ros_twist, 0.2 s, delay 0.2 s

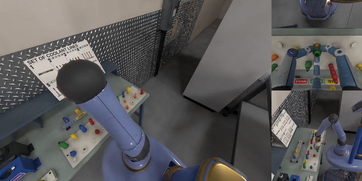R 341 -20 47, 0 0 -100, 50 87 0, 21, tips 0 -18 146, 17 10 146, -16 9 146. Base. Camera -9 90 730, 43 -52 -74, -77 -64 0

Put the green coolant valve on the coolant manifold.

twist: {linear: {x: 0.004, y: 0.000, z: 0.061}, angular: {x: 0.00, y: 0.00, z: 0.00}}
gripper: {position: 0.006}
thumb: {thumb_x: 0.000, thumb_y: 0.000, thumb_z: 0.000}
index: {index_x: 0.000, index_y: 0.000, index_z: 0.000}
middle: {middle_x: 0.000, middle_y: 0.000, middle_z: 0.000}
cmd_vel: {linear: {x: 0.000, y: 0.000}, angular: {z: 0.00}}
